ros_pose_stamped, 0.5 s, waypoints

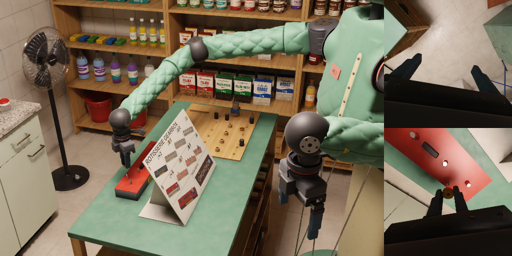R 932 -301 111, 0 -1 -100, -28 96 0, 24. L 695 582 485, 0 0 -100, 0 100 0, 110. Base. Camera 1137 1200 1135, -27 -82 -50, -94 33 -3
right_pose: {position: {x: 0.9319, y: -0.3008, z: 0.1114}, orientation: {x: 0.142, y: -0.990, z: 0.002, w: 0.002}}
right_gripper: {position: 0.0239}
left_pose: {position: {x: 0.6948, y: 0.5821, z: 0.4852}, orientation: {x: 0.000, y: -1.000, z: 0.000, w: 0.001}}
left_gripper: {position: 0.1100}
base: {forward: 0.0000, left: 0.0000, turn_left: 0.000}

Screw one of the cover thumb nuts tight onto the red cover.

right_pose: {position: {x: 0.9317, y: -0.3009, z: 0.0987}, orientation: {x: 0.142, y: -0.990, z: 0.003, w: 0.001}}
right_gripper: {position: 0.0000}
left_pose: {position: {x: 0.6943, y: 0.5814, z: 0.4858}, orientation: {x: 0.000, y: -1.000, z: 0.001, w: 0.001}}
